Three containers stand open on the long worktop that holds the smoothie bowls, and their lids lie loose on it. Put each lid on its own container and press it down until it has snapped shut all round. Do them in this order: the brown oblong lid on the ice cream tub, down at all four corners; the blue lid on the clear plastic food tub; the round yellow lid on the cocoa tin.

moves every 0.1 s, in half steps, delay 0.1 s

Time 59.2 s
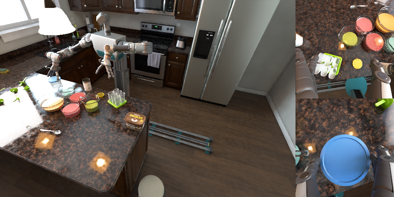C539 R249725604475590464418500557123t500429645i523582644m500569646r477579645e256692706 L405673544473585454413500550126t500576645i523399630m500426647r477399630e504618570

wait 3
Rt500507502i500499500m500490503
Rt500499500i500499500m500500501
Ri500501500m500501500
Rt500498500i500501500m500501500
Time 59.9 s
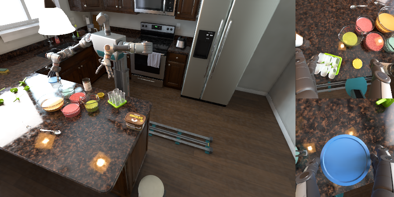C539 R249726604475590464418500557126t500427644i523581644m500571646r477579645e256692706 L405673544473585454413500550126t500576645i523399630m500426647r477399630e504618570

Rt500498500m500501500
Rt500497500m500502500
Rm500503500
Ri500509494r500511494
Rt500500501i500515490m500501501r500514492
Ri500515489r500514492
Ri500512491m500499501r500512491
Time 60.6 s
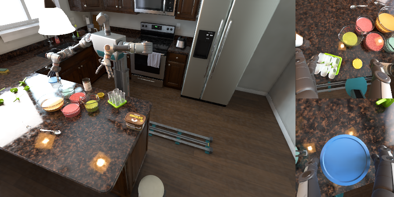C539 R249726604475590464418500557126t500424644i523589640m500575646r477587641e256692706 L405673544473585454413500550126t500576645i523399630m500426647r477399630e504618570

Ri500508494r500510492
R500494500i500505496m500499500r500504496
R498484501r500504496
R498476501
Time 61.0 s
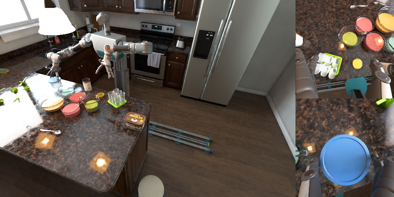C539 R249726604475590464418500557126t500424645i523602630m500574647r477596635e256692706 L405673544473585454413500550126t500576645i523399630m500426647r477399630e504618570

R498474501i500503497
R499480502i500503498r500505496
hold
Ri500503497
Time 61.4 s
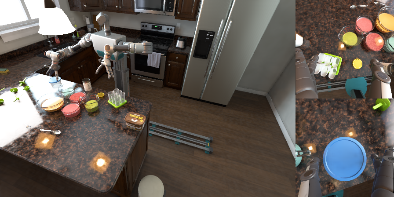C539 R249721604475590464418500557126t500424645i523600632m500574647r477596635e255690705 L405673544473585454413500550126t500576645i523399630m500426647r477399630e504618570

Ri500502498r500504496
hold
R501500498t500506500m500495500
Rt500511500m500489500r500503497
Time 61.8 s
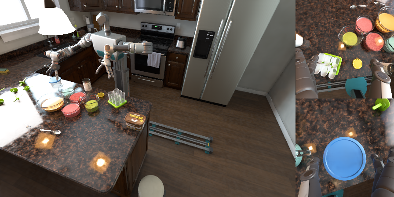C539 R249721604475590464418500557126t500424645i523603629m500574647r477599632e255690705 L405673544473585454413500550126t500576645i523399630m500426647r477399630e504618570

R499500498t500511500m500489500
Rt500509499m500490499
Rt500507499m500489499
Rt500506499m500490499
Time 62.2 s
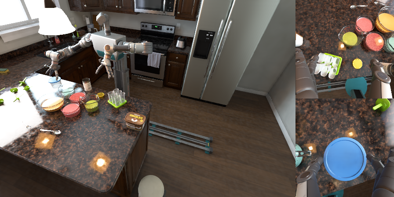C539 R249721604475590464418500557108t500436646i523603629m500561647r477598633e255690705 L405673544473585454413500550126t500576645i523399630m500426647r477399630e504618570

Rt500506499m500495500
Rt500507500m500497501
Rt500500501i500499501m500492501
Rt500511502i500496504m500474499r500502499
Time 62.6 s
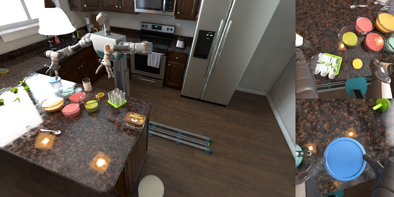C539 R249721604475590464418500557092t500443645i523603629m500553646r477598633e255690705 L405673544473585454413500550126t500576645i523399630m500426647r477399630e504618570

Rt500502500i500500501m500500499r500504496
Rt500502500m500503500
R500506500t500500499m500513500
R500518500i500501499m500507500
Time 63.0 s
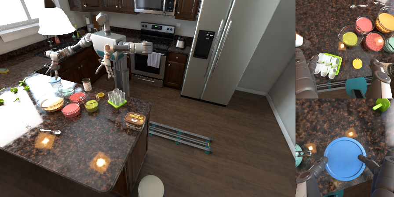C539 R249721604475590464418500557080t500447646i523601630m500544647r477601630e255690705 L405673544473585454413500550126t500576645i523399630m500426647r477399630e504618570

R499524498t500501499
R499524498i500502498
R498528499
R496536499
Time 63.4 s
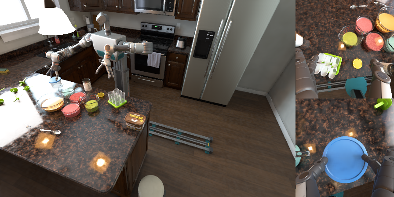C539 R249723604475590464418500557085t500448645i523601631m500551646r477602629e255691706 L406673544473585454413500550126t500576645i523399630m500426647r477399630e504618570

R495540497
Rt500499500
R495530497
R496514499m500500502
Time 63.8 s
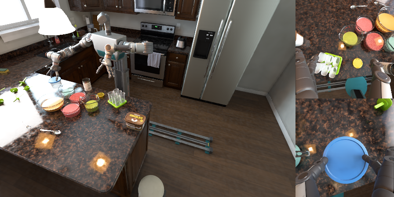C539 R249724604474589462418500557086t500448644i523601631m500551645r477602629e256691706 L406673545473585454413500550126t500576645i523399630m500426647r477399630e504618570

R496500499t500499501e501502496
R498486501t500499501e500500494
R501480502
R502484501
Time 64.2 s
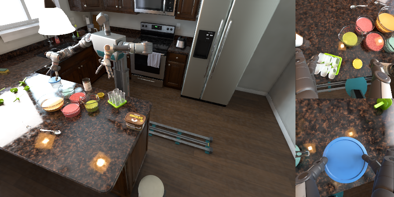C539 R249723604475590464418500557087t500447645i523601631m500551647r477602629e255692705 L405674544474585454413500550126t500576645i523399630m500426647r477399630e504618570

hold
Rt500501500
hold
hold
